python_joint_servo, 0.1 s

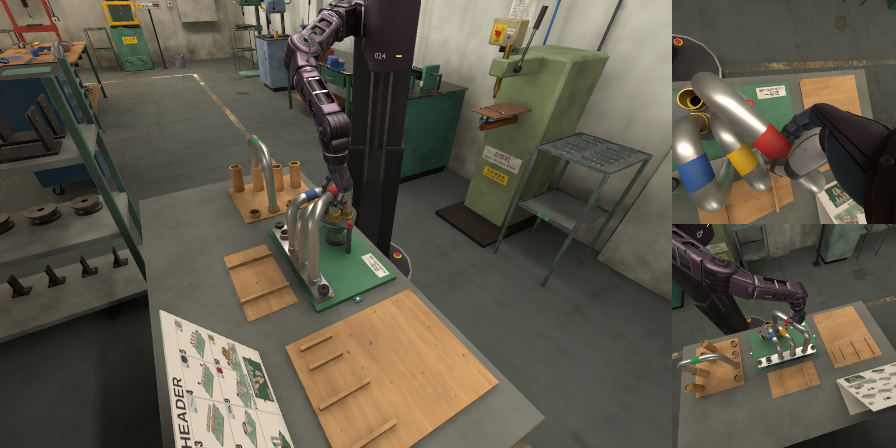R joints 79 24 -112 56 98 -59 -38, 556 -177 273, -17 -53 -83, 30 78 -55, 29, tips 13 19 105, 17 60 106, 3 60 106, -11 60 102, -23 55 92. Torso joints 921. Base. Camera 1316 -134 741, -80 -3 -60, -4 100 1
arm.servo_j([1.373, 0.417, -1.957, 0.971, 1.707, -1.024, -0.669])
arm.gripper.move(0.029)
arm.move_thumb(0.013, 0.019, 0.105)
arm.move_index(0.017, 0.060, 0.106)
arm.move_middle(0.003, 0.060, 0.106)
arm.move_ring(-0.011, 0.060, 0.102)
arm.move_little(-0.023, 0.055, 0.092)
torso.move(0.921)
base.move(0.000, 0.000, 0.000)

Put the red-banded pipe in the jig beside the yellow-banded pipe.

arm.servo_j([1.370, 0.413, -1.956, 0.966, 1.705, -1.023, -0.669])
arm.gripper.move(0.033)
arm.move_thumb(0.013, 0.016, 0.105)
arm.move_index(0.017, 0.063, 0.106)
arm.move_middle(0.003, 0.063, 0.106)
arm.move_ring(-0.011, 0.063, 0.102)
arm.move_little(-0.023, 0.058, 0.092)
